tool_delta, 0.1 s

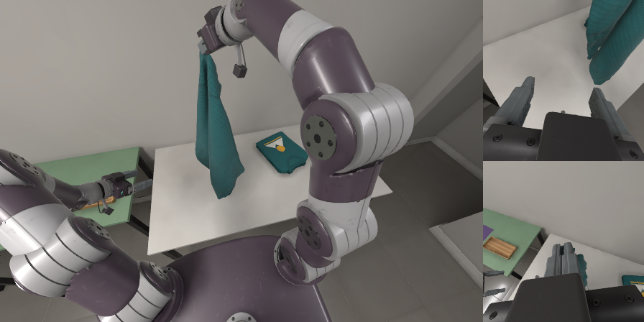R -102 185 546, -58 50 64, 71 -8 70, 4. L -410 605 381, 42 58 69, 85 0 -52, 80. Base. Camera 1862, 0 79 61, 100 0 0

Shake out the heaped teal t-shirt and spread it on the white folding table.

R496498491507502493499 L500500500 B500500500
